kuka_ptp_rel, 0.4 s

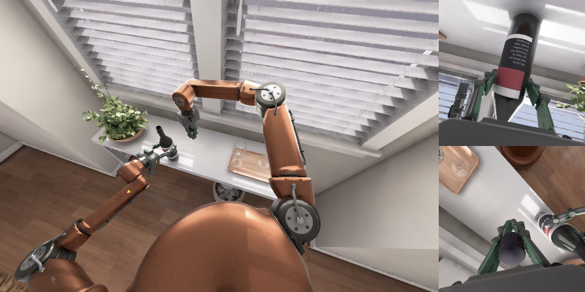R joints 103 50 -95 75 -70 81 -152, 630 -130 204, -1 0 -100, -24 97 0, 11. L joints 50 52 -61 112 30 -27 38, 681 22 142, 58 -69 -42, 76 64 0, 73. Torso joints 373. Camera 103 -32 861, 50 -25 -83, -45 -89 0

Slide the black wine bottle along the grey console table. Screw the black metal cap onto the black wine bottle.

R: PTP_REL {A1 -6.38, A2 -2.48, A3 -2.15, A4 -0.33, A5 -3.75, A6 -7.08, A7 0.69}
R: GRIP(0.3)
L: PTP_REL {A1 -0.09, A2 -0.06, A3 -0.02, A4 -0.10, A5 -0.06, A6 0.08, A7 -0.03}
L: GRIP(63.6)
SET_torso({t1 0.9})
